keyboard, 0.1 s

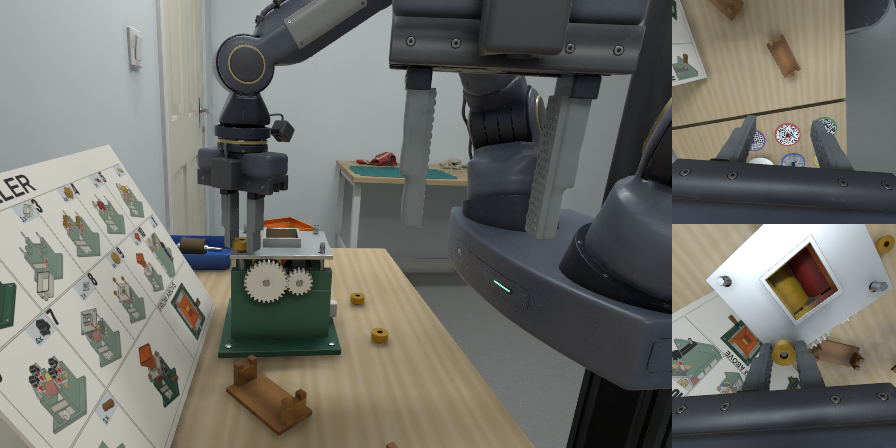R -116 188 564, 0 100 0, 91 0 -41, 25. L 82 53 236, 0 100 0, 99 0 -12, 60. Base. Camera 345, 2 27 96, 100 -6 0

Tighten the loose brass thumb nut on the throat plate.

R> q4 z11
